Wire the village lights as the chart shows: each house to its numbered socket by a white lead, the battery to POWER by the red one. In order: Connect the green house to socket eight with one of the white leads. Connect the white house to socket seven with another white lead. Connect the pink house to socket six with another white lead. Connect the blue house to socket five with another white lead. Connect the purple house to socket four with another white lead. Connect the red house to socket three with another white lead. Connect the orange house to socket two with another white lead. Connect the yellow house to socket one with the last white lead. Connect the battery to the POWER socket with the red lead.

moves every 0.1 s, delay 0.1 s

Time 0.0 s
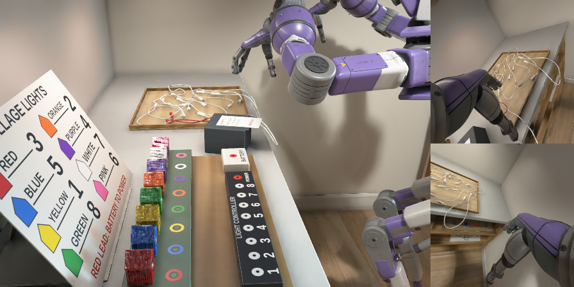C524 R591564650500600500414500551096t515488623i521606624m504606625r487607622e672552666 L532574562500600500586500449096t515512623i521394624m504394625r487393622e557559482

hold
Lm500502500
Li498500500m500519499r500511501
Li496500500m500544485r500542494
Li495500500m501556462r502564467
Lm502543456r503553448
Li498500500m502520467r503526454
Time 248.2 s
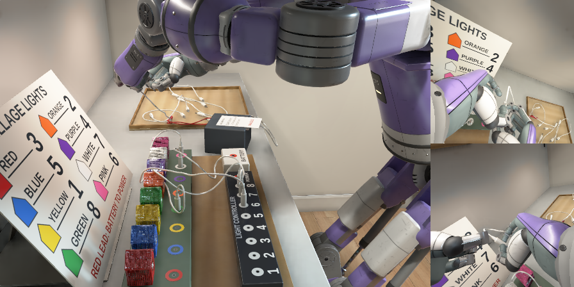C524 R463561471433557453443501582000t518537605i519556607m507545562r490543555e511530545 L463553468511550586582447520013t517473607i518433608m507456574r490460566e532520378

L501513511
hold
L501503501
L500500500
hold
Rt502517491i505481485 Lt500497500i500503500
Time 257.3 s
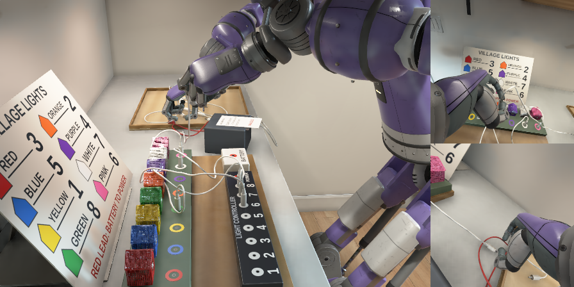C524 R475604534500600500401500490010t517529606i518564607m506543575r490540566e543527591 L494552427474574562592500539000t519466606i522446608m507455563r490457555e582518352

hold
R500505499
R500516498
R500523497
R500523498
R500519498500501500500
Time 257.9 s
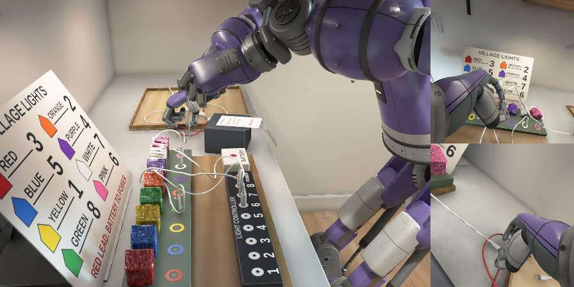C524 R475612533500600500401500490010t517529606i518565608m506543575r490540566e542530589 L494552427474574562592500539000t519466606i522446608m507455563r490457555e582518352

R501512499
R500506500
R500502500
R500501500
Ri499501500
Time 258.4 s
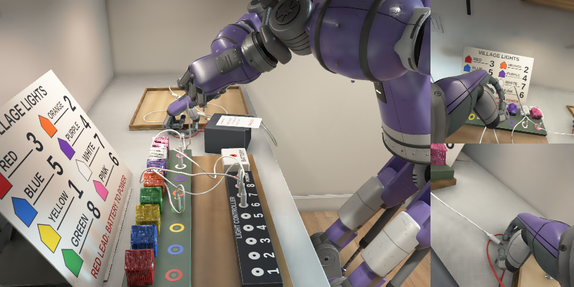C524 R475615533500600500400500491010t517529606i518565608m506543575r490540566e541532588 L495552427474574562592500539000t519466606i522446608m507455563r490457555e582518352

Lt503490496
hold
hold
hold
Rt500502500i500498500
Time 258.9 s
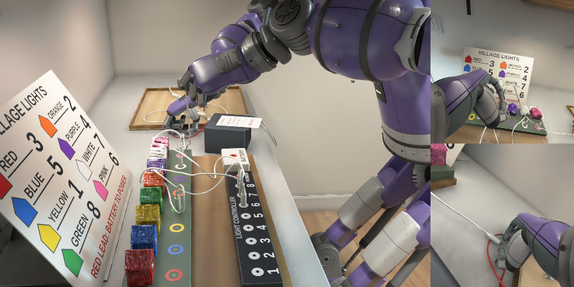C524 R475615533500600500400500491010t517529606i518565607m506543575r490540566e541532588 L495552427474574562592500539000t519466606i522446608m507455563r490457555e582518352

Rt500505500i500496500
Ri500495500
Ri501495500
Rt500502500i501495500
Ri501495500
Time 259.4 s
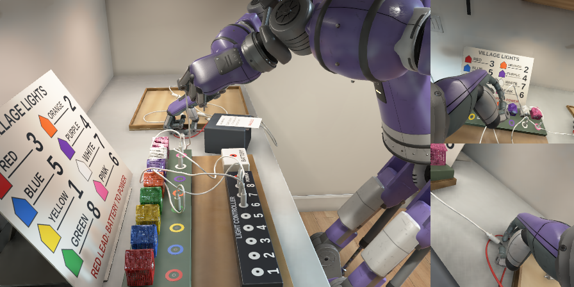C524 R475615533500600500400500491003t517533606i518561608m506543574r490540566e541532588 L495552427474574562592500539000t520466606i522446608m507455563r490457555e582518352

Rt500502500i500495500
Rt500502500i500495500
Rt500503500i500495500
Rt500503500i501495500
Rt500503500i501495500
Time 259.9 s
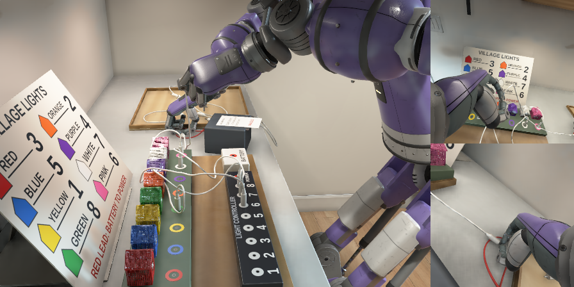C524 R475615533500600500400500491000t517536606i519554608m506543574r490540566e541532588 L495552427474574562592500539000t520466606i522446608m507455563r490457555e582518352

Rt500503500i501496499
Rt500504500i500496499
Rt500503498i500496498m500501499
Rt502512493i502489493m500500497r500500497
Rt503519486i504482486
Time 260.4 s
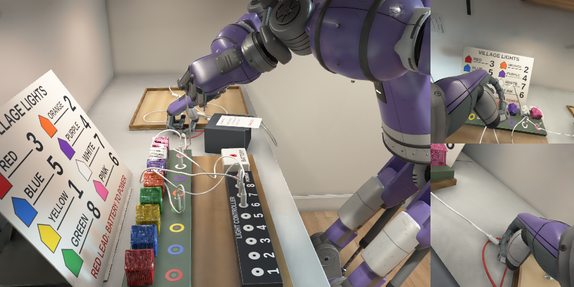C524 R475615533500600500400500491000t517538607i519551608m506543574r490540566e541532588 L495552427474574562592500539000t520466606i522446608m507455563r490457555e582518352

Rt504521485i505481484m500500497r500500497
Rt503520486i504482485m500500497r500500497
Rm500500497r500500497
Rm500500497r500500497
Rm500500497r500500497
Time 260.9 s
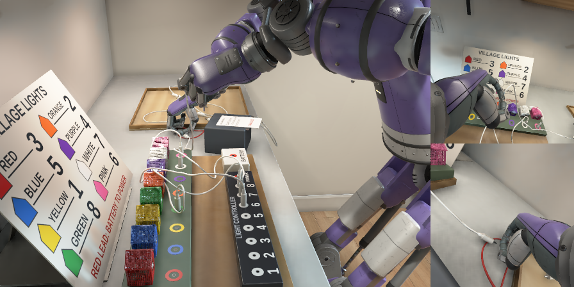C524 R475615533500600500400500491000t517541606i520550607m506543569r490540561e541532588 L495552427474574562592500539000t520466606i522446608m507455563r490457555e582518352

Rm500500497r500501497
Rm500500497
Rm500500497r500501498
Rr500501498
Rm500501498
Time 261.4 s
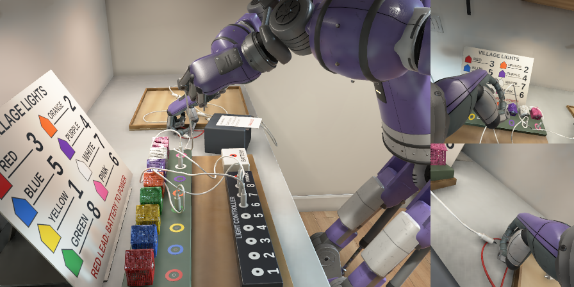C524 R475615533500600500400500491000t517541606i520550607m506543564r490542557e541532588 L495552427474574562592500539000t520466606i522446608m507455563r490457555e582518352

Rr500501499
Rm500501499r500501499
hold
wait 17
R500496500 L491499497
R500491500t503514491i503488490m500500502r500499502 L481499494
